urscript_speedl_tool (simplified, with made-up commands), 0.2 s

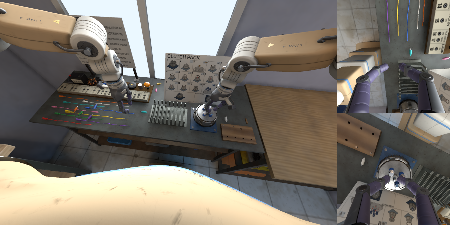R 229 488 327, 0 100 0, -97 0 -22, 16, tips 0 -16 146, 0 16 146. L -196 445 316, 0 100 0, 14 0 99, 23, tips 0 20 146, 0 -20 147. Base. Head 8 57. Camera 1436, 0 84 54, 100 0 0

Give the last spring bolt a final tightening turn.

right: speedl(in_tool([0.005, -0.013, 0.012, 0.01, -0.03, -1.01]), a=5)
right: rq_move(223)
right: set_thumb([0.000, 0.000, 0.000])
right: set_index([0.000, 0.000, 0.000])
left: speedl(in_tool([0.000, 0.000, 0.000, 0.00, 0.00, 0.00]), a=5)
left: rq_move(207)
left: set_thumb([0.000, 0.000, 0.000])
left: set_index([0.000, 0.000, 0.000])
set_base([0.000, 0.000, 0.00])
set_head([0.00, 0.00])
